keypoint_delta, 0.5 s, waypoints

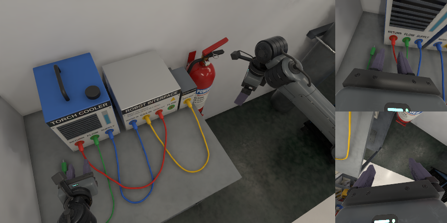R 324 624 470, -3 100 -1, 46 2 89, 94. L -245 681 188, -31 54 79, 93 -1 37, 36. Base. Camera 774, 5 86 51, 100 -6 0

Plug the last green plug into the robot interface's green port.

R500500500 L440503454505499500504500502 B500500500
